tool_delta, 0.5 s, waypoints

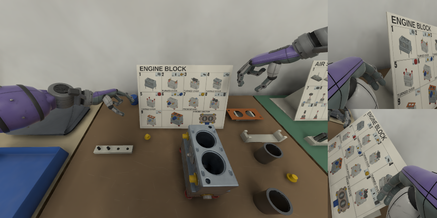R 317 223 348, 0 100 0, -71 0 71, 38, tips 15 20 124, 24 73 125, 6 74 125, -10 40 66. L -171 346 361, 73 66 -18, -32 9 -94, 67, tips 15 -6 124, 24 -88 125, 6 -88 125, -10 -40 66. Base. Head 0 45. Camera 1265, 0 71 71, 100 0 0

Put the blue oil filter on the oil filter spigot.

R500500500500500500501t500500500i500499500m500500500r500500499 L455412480480442528501t500500500i500500500m500500500r500500500 B500500500 E500500
